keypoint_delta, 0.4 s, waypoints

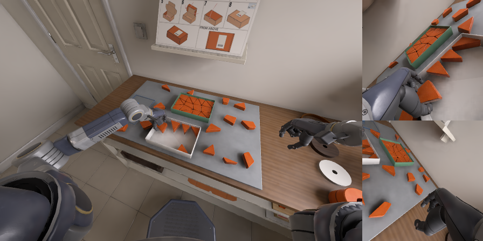R 406 406 240, 0 100 0, -9 0 100, 21, tips 15 21 124, 15 72 126, 6 44 74, -10 40 66, -22 39 59. L -115 532 417, 0 100 1, -50 1 -86, 37, tips 15 -11 124, 15 -82 125, 6 -44 73, -10 -40 64, -21 -39 58. Base. Head 5 50. Camera 577, 0 77 64, 100 0 0

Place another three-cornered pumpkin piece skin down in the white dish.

R500500500499500504500500495t500500500i500501499m500499500r500500500l500500500 L481498459542505569543463570t500499500i500500500m500500500r500500501l500500501 B500500500
